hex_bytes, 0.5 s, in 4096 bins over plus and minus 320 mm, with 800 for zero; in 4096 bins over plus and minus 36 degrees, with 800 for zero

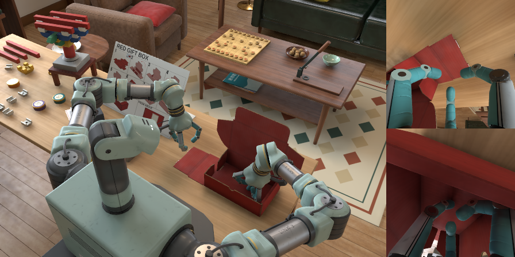R 206 1048 842, -13 96 24, -74 6 -66, 10, tips 0 1 146, 16 10 108, -16 10 109. L -23 984 1002, 23 96 -14, -77 27 58, 40, tips 0 28 133, 24 -14 133, -24 -14 132. Base. Camera 1806, 0 67 74, 100 0 0

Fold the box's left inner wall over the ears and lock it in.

800800800800800800DEE8008008008008008008008008007ED80881580D8437F0B86800800800800800800800800800800800800
